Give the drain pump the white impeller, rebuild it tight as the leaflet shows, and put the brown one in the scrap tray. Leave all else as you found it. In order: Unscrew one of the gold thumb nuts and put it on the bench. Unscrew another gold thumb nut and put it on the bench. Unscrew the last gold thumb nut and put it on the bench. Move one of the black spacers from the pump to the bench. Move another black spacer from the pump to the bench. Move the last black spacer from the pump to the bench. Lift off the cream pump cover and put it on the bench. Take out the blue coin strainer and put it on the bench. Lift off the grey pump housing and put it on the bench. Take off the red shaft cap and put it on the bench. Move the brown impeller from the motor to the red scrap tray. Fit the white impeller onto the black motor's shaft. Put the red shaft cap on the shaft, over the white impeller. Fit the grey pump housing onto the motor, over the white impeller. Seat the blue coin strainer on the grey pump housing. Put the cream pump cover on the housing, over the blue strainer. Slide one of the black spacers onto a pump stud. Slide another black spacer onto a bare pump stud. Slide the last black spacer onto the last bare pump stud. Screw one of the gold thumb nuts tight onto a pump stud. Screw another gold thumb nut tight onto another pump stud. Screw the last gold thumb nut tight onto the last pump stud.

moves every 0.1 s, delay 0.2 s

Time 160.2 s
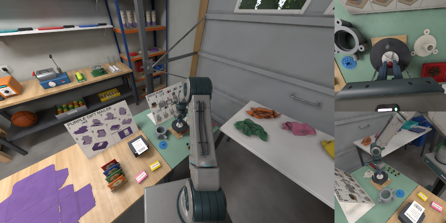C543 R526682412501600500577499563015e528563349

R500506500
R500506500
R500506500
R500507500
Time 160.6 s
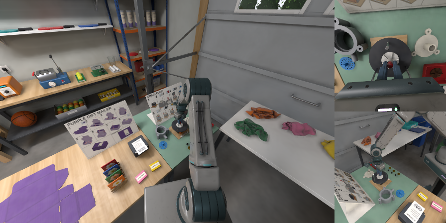C543 R526684412501600500577499563015e528565350

R500509500
R500511500
R500513500
R500501501
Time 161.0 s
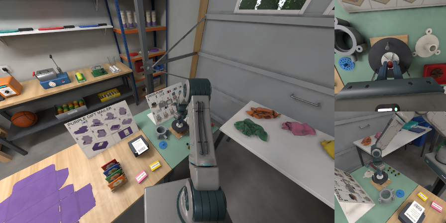C543 R526685413501600500577499563015e528565351

hold
hold
hold
hold
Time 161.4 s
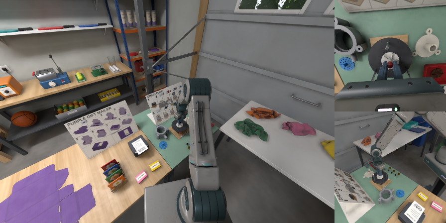C543 R526685412501600499577500563015e528565350

hold
R500499500
R500498500
hold
hold
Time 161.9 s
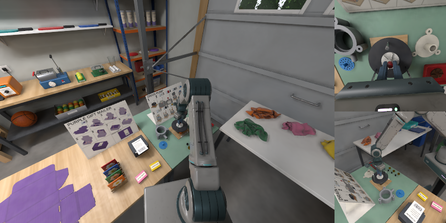C543 R526685412501600500577499563015e528565350

R500498500500500500517
hold
R500498500
hold
R500496500
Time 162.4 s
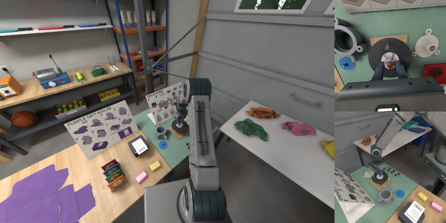C543 R526684412501600500577499563032e528565350

R500488500
R496476499
R488465497
R475463494
